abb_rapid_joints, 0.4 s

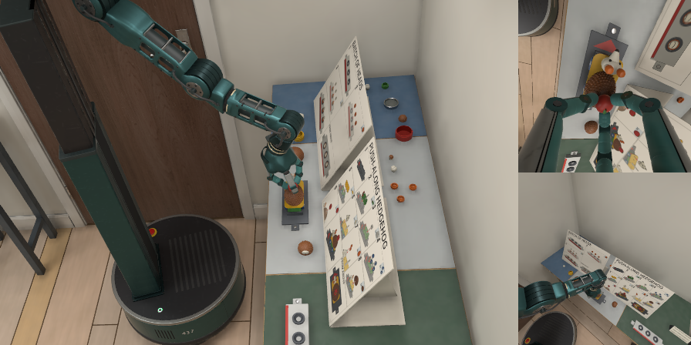R joints 38 45 31 -6 -102 -12, 472 -312 96, 22 -11 -97, 87 -42 24, 22, tips 0 -20 151, 16 9 151, -16 9 151. Torso joints 832. Base. Camera 292 -1454 1417, 5 68 -73, 97 -21 -12
MoveAbsJ [38.0,45.4,30.9,-5.7,-101.8,-12.2], vmax, fine, tool0;
g_MoveTo 21.9;
Set_thumb [0.0,-19.8,151.2];
Set_index [16.3,9.4,150.6];
Set_middle [-16.4,9.5,151.1];
Set_torso [832.5];
Set_base [0.0,0.0,0.0];

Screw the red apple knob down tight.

MoveAbsJ [39.3,44.6,32.4,14.8,-98.4,34.5], vmax, fine, tool0;
g_MoveTo 7.3;
Set_thumb [0.0,-9.7,146.9];
Set_index [4.7,2.1,144.8];
Set_middle [-2.6,1.6,144.2];
